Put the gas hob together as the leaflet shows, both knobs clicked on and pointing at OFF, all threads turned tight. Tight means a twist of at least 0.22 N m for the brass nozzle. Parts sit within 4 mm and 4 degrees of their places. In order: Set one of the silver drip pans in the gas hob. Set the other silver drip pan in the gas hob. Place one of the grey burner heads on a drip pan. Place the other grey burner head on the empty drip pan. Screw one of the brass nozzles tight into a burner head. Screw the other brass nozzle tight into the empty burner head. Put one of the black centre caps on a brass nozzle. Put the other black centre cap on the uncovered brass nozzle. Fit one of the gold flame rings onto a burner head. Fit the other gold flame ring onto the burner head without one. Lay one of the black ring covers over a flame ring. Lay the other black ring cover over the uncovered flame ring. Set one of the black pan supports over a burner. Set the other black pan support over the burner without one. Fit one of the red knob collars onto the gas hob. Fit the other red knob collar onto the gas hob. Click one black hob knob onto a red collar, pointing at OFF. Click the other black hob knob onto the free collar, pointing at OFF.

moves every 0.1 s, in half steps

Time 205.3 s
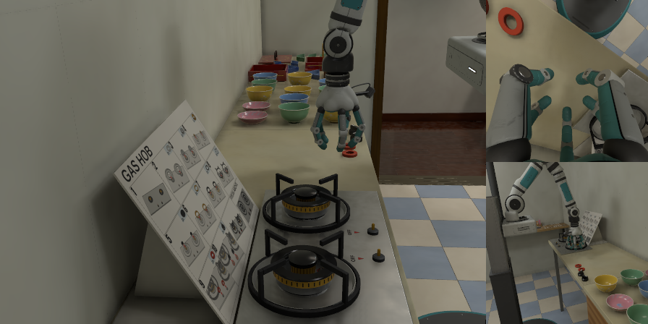C520 R557606564500600499446499416063t500455647i535488647m522530647r478530647l465489647e595449557

R528506558502502499500t500511500
R528506558503502501500t500503499i494502498m497496498r503495498l506502498
R528504558501504502500t500508497i485505495m491488495r509488495l514505495
R528504558500504500500t500502500i500500501m500501500r500501500l499500500
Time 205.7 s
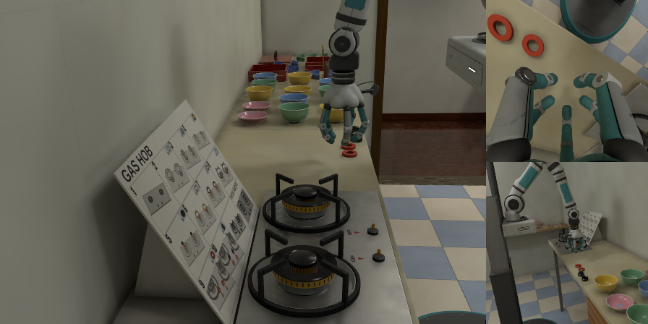C520 R563607576500600500445499417045t500464645i527491644m516522644r484522644l474491644e597449565

R528504556t500505499i497501499m498497499r502497499l503501499
R528506556502502499500t500500501i507498502m505506502r495506502l492498502
R528506556502504499500t500500501
R525506555
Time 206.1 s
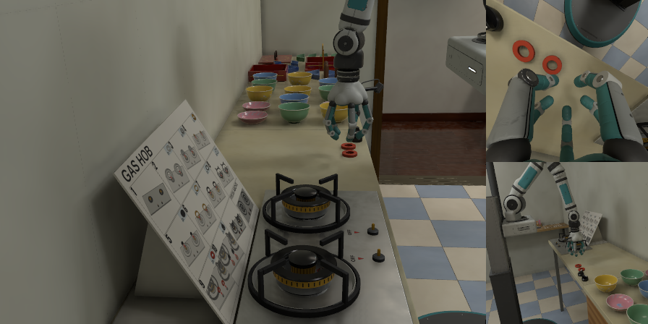C520 R568609589500600500443500418052t500465646i531490646m520527646r480527646l468490646e599450573

R524508551500502500500m501502501r499502501l498499501
R523510543500502500500
R516512530
R510514522
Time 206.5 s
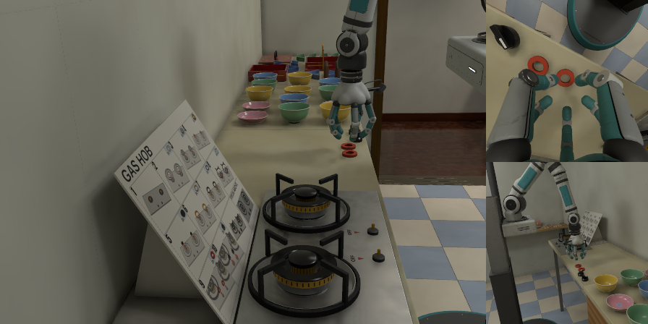C520 R572612597500600500442500418054t500465647i532490646m520528647r479528647l467489647e600452580

R506516511
R503516503
R502512499
R502506499
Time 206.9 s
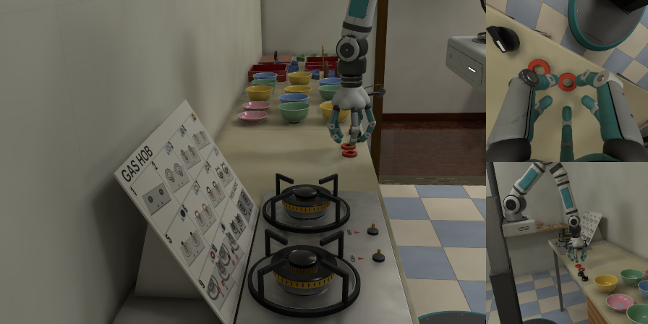C520 R572615598500600500442500418054t500465647i532490646m520528647r479528647l467489647e598455582

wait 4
R502500499
hold
R502500499
hold
hold
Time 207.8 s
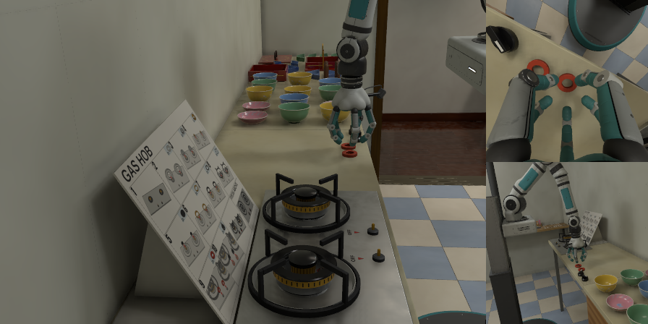C520 R572615598500600500442500418054t500465647i532490646m520528647r479528647l467489647e597455582

R502516499500502500500
R504534499
R502542499
R500540500t500502500i500500501m499499500r501499500l501500500
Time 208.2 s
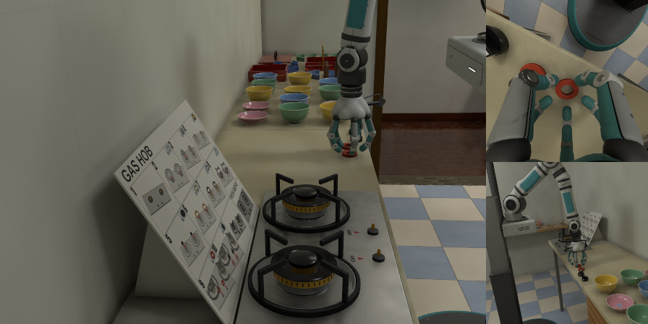C520 R572623598500600500441500419054t500465647i533489646m520528647r479528647l467489647e594460585

R502526499t500505500i496501501m497496500r503496500l505502500
R502512499t500509500i493502500m495493500r505493500l508503500
Rt500511500i490503500m494491500r506491500l510503500
Rt500502499i495502499m498497499r502497499l503501499
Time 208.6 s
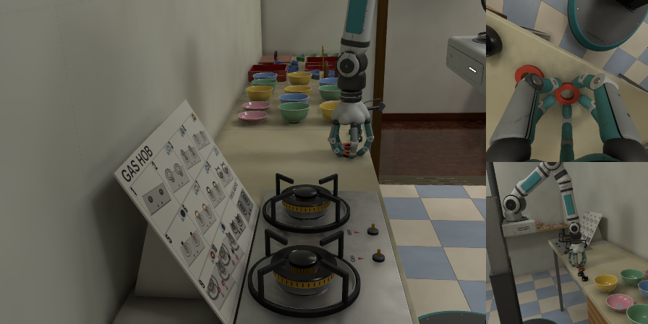C520 R572625598500600500442500419041t500473647i527491647m517523647r483523647l474491647e591463586

Rt500504497i493502497m496494497r504494497l506502497
Rt500505497m495494496r505494496
hold
Ri495502498r504495498
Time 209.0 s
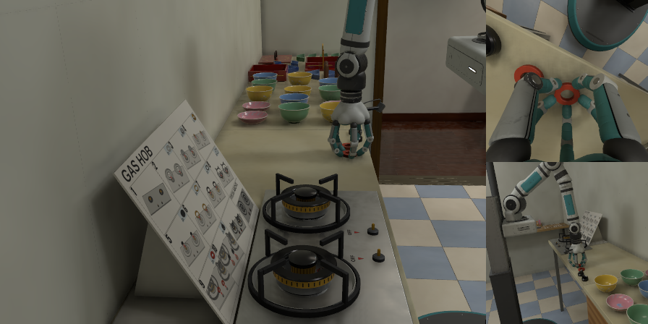C520 R572625598500600500442500419040t500473646i526491646m517522646r483523646l474492646e591464586

R504498500
R503484497
R503466490
R498450467
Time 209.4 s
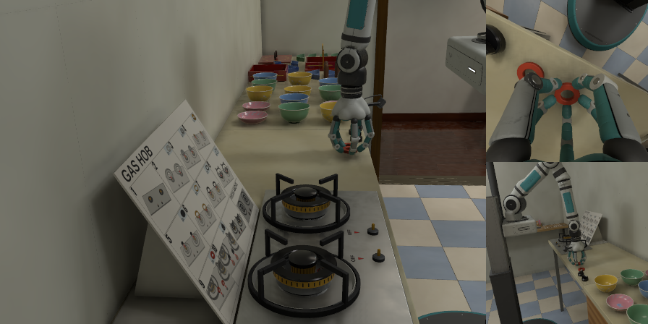C520 R572621596500600500441500419040t500473646i526491646m516522646r483523646l474492646e593460584

R496446439
R492456417500498500500
R490470405
R490482401498496501500
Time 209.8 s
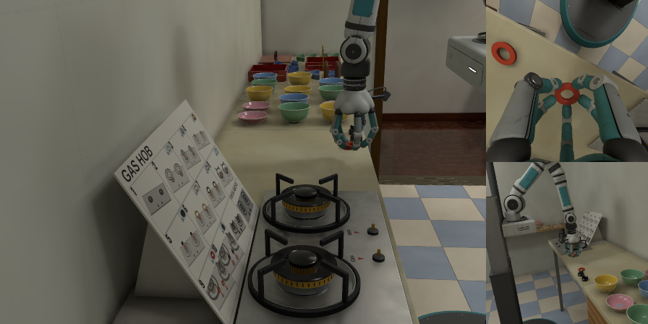C520 R570612577500600501442500418040t500473646i526492646m516522646r483523646l474492646e595452570

R491490398
R491494398
R490496399500498500500
R491500398
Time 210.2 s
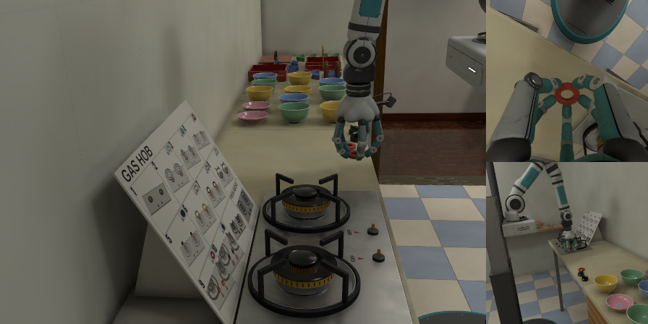C520 R568611554500600501444501417040t500473646i526492646m516522646r483523646l474492646e594450554

R491500398498498501500
R491500398
R490498399498498501500
R490498399498496501500
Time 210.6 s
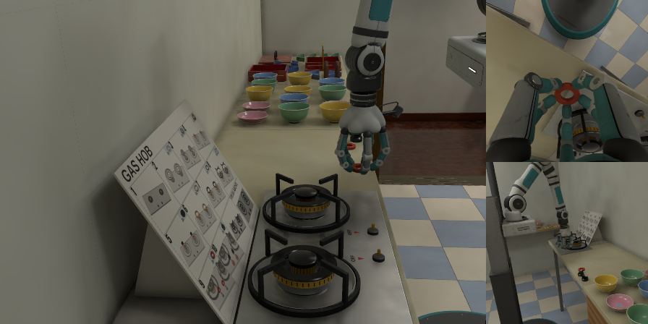C520 R565611531500600501445501416040t500473646i526492646m516522646r483523646l474492646e593451539

R490500399m495495497r505495497
R490500399
R490498399497498499500
R490498399
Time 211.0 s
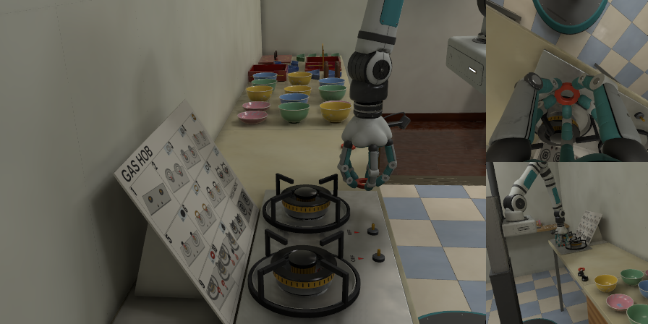C520 R563611508500600500447501415040t500473646i526492646m516522646r483523646l474492646e595453525

R490498399498498501500
R490498401498496501500
R490498401
R492500400500498500500
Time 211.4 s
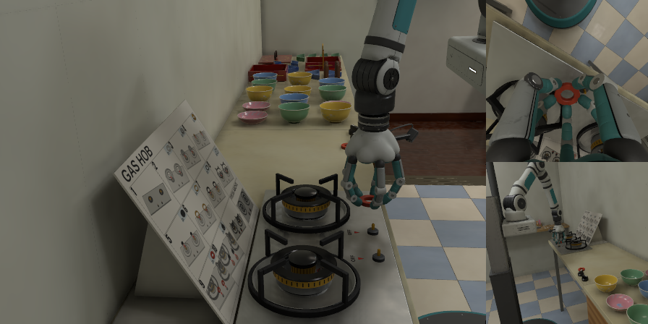C520 R560611486500600500448500414040t500473646i526492646m516522646r483523646l474492646e597457513

R491498398500498500500
R490500399498498501500
R491504403498498501500
R491510409
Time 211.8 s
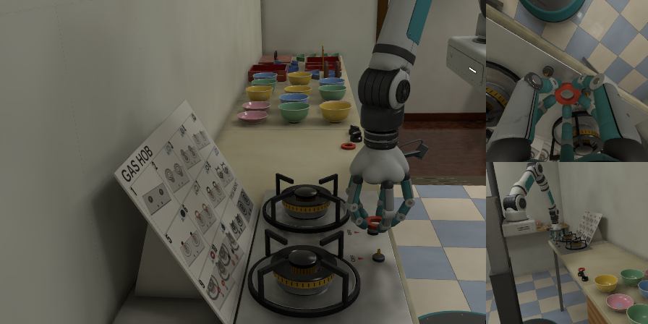C520 R558612463500600501450501414040t500473646i526492646m516522646r483523646l474492646e599463502

R493518419498498501500
R495526446
R499528475
R502520493
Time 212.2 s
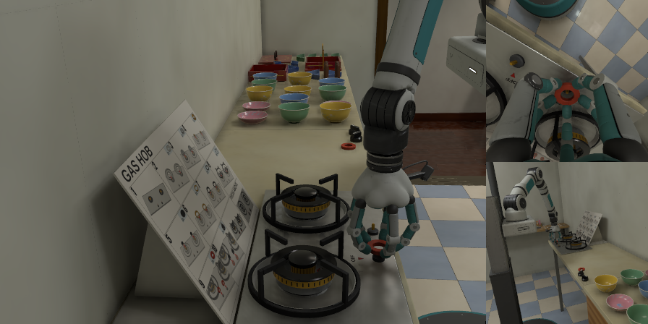C520 R557619453500600501450500413040t500473646i526492646m516522646r483523646l474492646e598471495

R503508501
R501500502
hold
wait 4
R501498504
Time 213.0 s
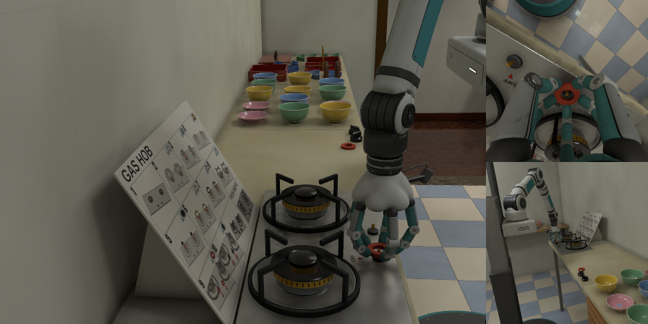C520 R557619453500600500450500413040t500473646i526492646m516522646r483523646l474492646e597472494

hold
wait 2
R503500501
R504502500
R503506501
